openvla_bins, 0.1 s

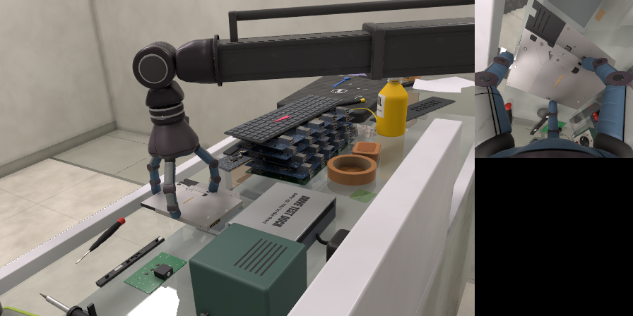R -100 70 808, 13 92 38, 80 13 -58, 112, tips 0 -75 147, 50 28 146, -53 28 145. Camera 400, -7 -91 -40

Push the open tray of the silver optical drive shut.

128 128 128 130 127 130 118 128 136 127 128 128 128 128 128 128
